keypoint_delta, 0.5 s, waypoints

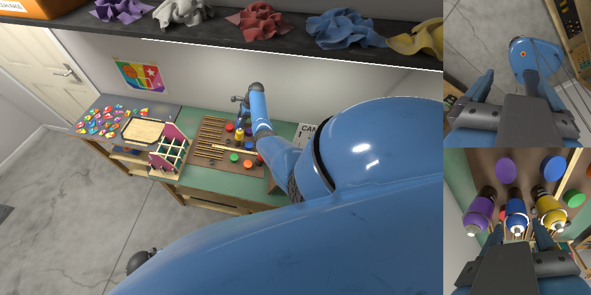R 109 732 655, -27 96 -1, 4 0 -100, 62. L -261 856 -47, 0 100 0, 86 0 51, 94. Base. Head -28 58. Camera 1741, 0 85 53, 100 0 0

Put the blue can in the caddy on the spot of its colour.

R500534501499500500501500500 L499500500 B500500500 E500500
